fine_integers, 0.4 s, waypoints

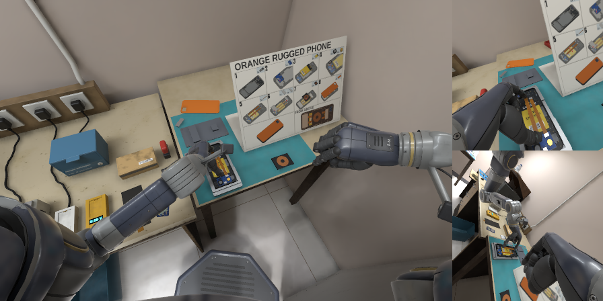R 349 -172 222, 23 40 -89, 11 90 43, 0, tips 21 44 80, 17 48 124, 6 43 74, -10 40 66, -22 39 60. L 425 74 53, 21 -38 -90, -89 -46 -1, 55, tips 15 0 124, 15 -96 126, 6 -45 63, -10 -42 56, -22 -41 51. Base. Head 6 56. Camera 103 6 603, 55 6 -83, 11 -99 0
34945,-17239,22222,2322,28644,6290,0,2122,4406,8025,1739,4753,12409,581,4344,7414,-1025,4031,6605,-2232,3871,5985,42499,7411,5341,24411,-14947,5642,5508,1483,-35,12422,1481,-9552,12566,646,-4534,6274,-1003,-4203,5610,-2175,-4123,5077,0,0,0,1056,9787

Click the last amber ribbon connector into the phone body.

34969,-17238,22211,2322,28643,6287,0,2120,4389,8072,1739,4763,12412,580,4292,7459,-1023,4033,6596,-2229,3872,5977,42410,8326,4123,24631,-14746,5502,4001,1486,-1242,12485,1496,-8438,12698,649,-4456,6324,-1054,-4155,5671,-2136,-4125,5072,-4,4,5,1030,9771
